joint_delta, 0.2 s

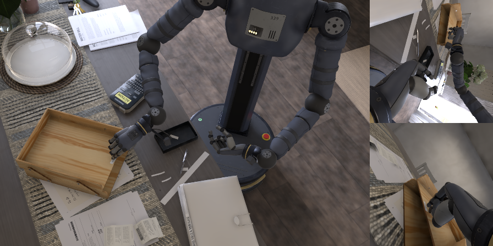R joints 14 39 -37 88 -38 -60 72, 593 -417 80, 39 -54 -75, 80 -20 56, 0, tips 21 44 80, 17 48 125, 6 44 75, -10 40 66, -22 39 60. L joints 20 11 -37 72 103 -74 43, 400 -78 135, -61 -74 30, -39 60 69, 10, tips 15 -29 124, 15 -65 125, 6 -44 74, -10 -41 66, -21 -39 59. Torso joints 758. Camera 1285 -43 1433, -56 -10 -82, -26 96 7

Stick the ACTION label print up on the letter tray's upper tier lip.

R500499500498499501501500t500500500i500500500m500500500r500500500l500500500 L500500500500500500500499t500501500i500500500m500500500r500500500l500500500
